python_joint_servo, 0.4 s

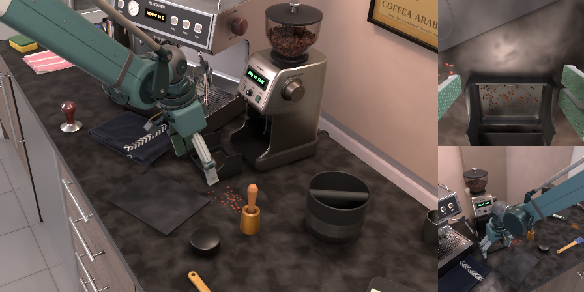R joints -31 36 134 -6 77 27, 828 440 27, 25 2 -97, -8 100 1, 138. Torso joints 176. Camera 419 -577 830, 34 75 -56, 92 -40 2
arm.servo_j([-0.540, 0.620, 2.331, -0.112, 1.339, 0.475])
arm.gripper.move(0.138)
torso.move(0.176)

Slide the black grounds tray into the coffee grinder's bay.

arm.servo_j([-0.546, 0.616, 2.342, -0.122, 1.337, 0.481])
